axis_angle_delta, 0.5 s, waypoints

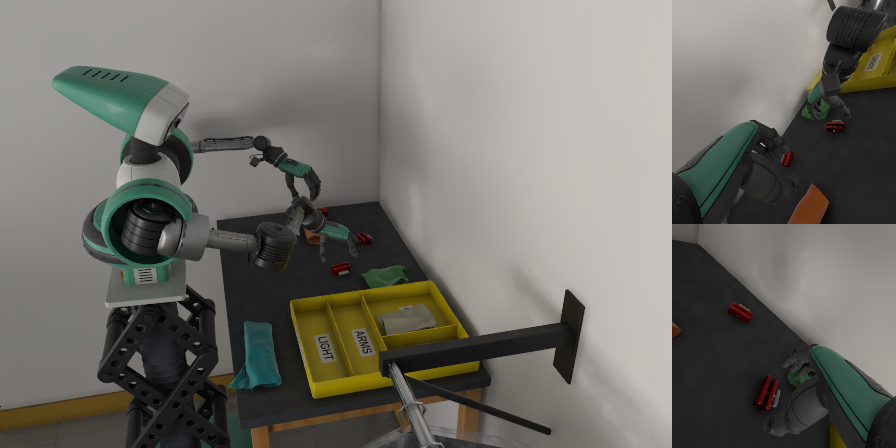R 511 170 69, 7 2 -100, 99 15 8, 78, tips 15 0 125, 21 93 126, 4 93 125, -13 93 122, -28 94 107. L 445 356 185, 21 -14 -97, -80 54 -26, 34, tips 15 -22 124, 21 -71 125, 4 -72 125, -13 -72 122, -28 -74 109. Base. Camera 190 -1494 1069, 17 87 -47, 98 -20 -3

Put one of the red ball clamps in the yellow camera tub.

right position: 0.6 0.4 -4.6; rotation: -0.07 0.85 0.53 2.4; gripper: 7.6; thumb: 0.0 0.1 0.0; index: 0.0 -0.1 0.0; middle: 0.0 0.0 0.0; ring: 0.0 -0.1 0.0; little: 0.0 0.0 0.0
left position: 0.0 0.0 0.0; gripper: 3.5; thumb: 0.0 0.1 0.1; index: 0.0 0.0 0.1; middle: 0.0 0.0 0.0; ring: 0.0 0.1 0.0; little: 0.0 0.1 0.0
base: 0.0 0.0 0.0
